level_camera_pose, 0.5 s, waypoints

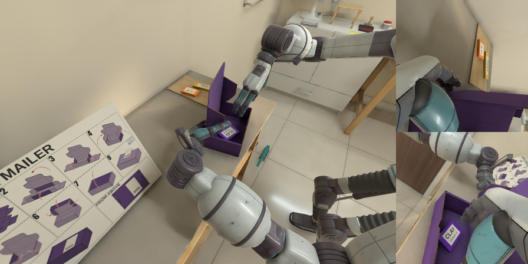R 207 487 601, -11 99 5, -61 -3 -79, 99, tips 21 -1 153, 30 118 155, 6 118 154. L 70 506 503, 75 -1 66, 52 -61 -60, 119, tips 22 14 152, 30 -129 154, 6 -130 155. Base. Camera 1416, 2 74 68, 100 -2 0
R552622400489599505439497421099t500500500i500500500m500500500 L517627376575499566552439440119t500500500i500500500m500500500 B500500500

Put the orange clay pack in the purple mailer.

R560620428492600504458500409099m500499500
